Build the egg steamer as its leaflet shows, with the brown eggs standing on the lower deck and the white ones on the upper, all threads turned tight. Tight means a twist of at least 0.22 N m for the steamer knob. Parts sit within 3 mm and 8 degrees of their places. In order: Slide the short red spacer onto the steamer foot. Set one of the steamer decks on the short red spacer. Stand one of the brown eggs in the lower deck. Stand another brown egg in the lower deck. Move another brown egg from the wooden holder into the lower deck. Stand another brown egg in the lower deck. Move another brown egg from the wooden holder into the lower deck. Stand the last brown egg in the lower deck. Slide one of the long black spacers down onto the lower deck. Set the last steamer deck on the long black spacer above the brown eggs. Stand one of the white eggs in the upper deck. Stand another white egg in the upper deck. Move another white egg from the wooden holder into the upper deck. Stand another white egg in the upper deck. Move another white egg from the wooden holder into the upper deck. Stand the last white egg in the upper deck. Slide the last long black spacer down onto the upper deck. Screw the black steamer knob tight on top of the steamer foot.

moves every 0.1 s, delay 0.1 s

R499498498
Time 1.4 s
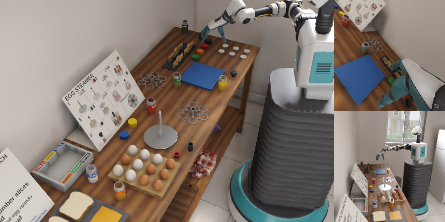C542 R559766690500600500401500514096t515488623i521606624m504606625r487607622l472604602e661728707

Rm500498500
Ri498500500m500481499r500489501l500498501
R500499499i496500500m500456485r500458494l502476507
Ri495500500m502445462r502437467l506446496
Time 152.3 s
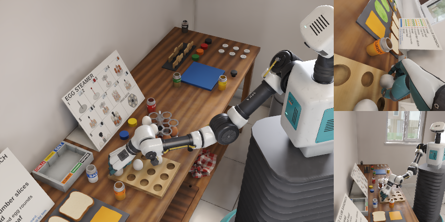C542 R444806500474591532423500436028t515517624i515576625m507544574r490540566l479539559e553757510

Rt499504500i500495500
Rt500504500i500495500
Rt500501500i500499500
Rt501505499i501494499m500500499r500500499l500500499
Rt501511498i502489498m500500497r500500497l500500497
Rt501514497i502486497l501500497
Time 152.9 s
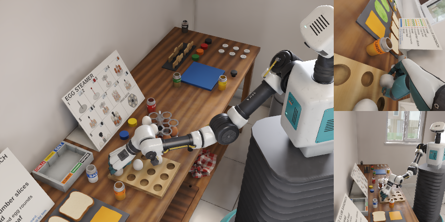C542 R444806500473591532423500436022t515520624i515571625m507544573r491540565l478540558e553757510

Rm500500497r500500497
Rt501515497i501485496m500500497r500500497l501501498
Rm500500497l500500498
Rm500500497r500500497l500500498
Ri502486497m500500497r500500497l500500498
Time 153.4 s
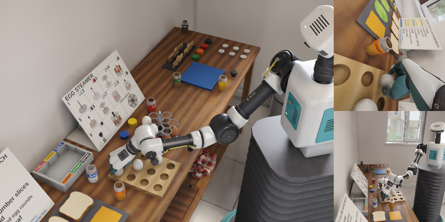C542 R444806500473591532423500436021t515521624i515571625m507544569r491540561l479540555e553757510

R501496499
R501487499m500500497r499501498l500501498
R502476500
R505466502
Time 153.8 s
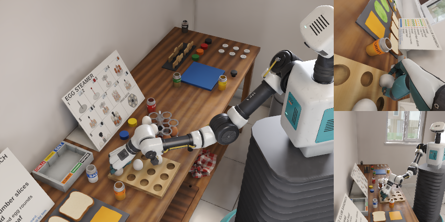C542 R444805500474591532423500436022t515521624i515571625m507544565r490540558l479540553e553757510

R509461506m500501498r500501499l500501499
R518456514
R527454522
R535456528r500501499l500500499
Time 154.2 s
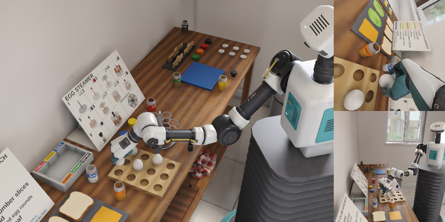C542 R448789503473591532423500436022t515521624i515571625m507545563r490541557l478542552e555760511

R539461531500500499500
R543468534
R545474537
R547482538
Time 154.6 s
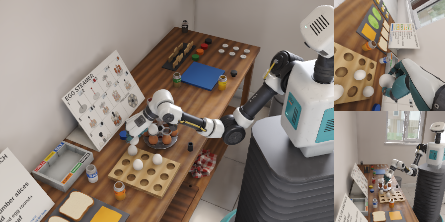C542 R465772516473591531424499436022t515521624i515571625m507545562r490542556l478542551e562767519

R547489538
R545498536
R540505532
R531511524
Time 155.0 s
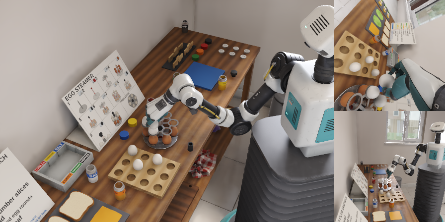C542 R484768533473591531424499436022t515521624i515571625m507545562r490542556l478542551e574773541

R524514518
R516515511
R510514506
R505511502
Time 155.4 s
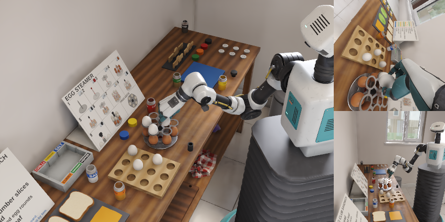C542 R495774542473591531424500436022t515521624i515571625m507545562r490542556l478542551e588773561

R502508500
R500504499
R500502499
hold
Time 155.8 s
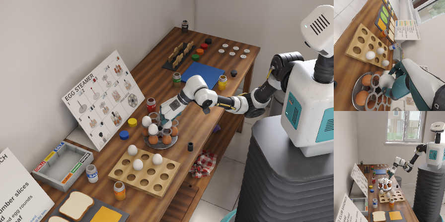C542 R496778542474591531424500436022t515521624i515571625m507545562r490542556l478542551e591773563

hold
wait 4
R500498498
hold
hold
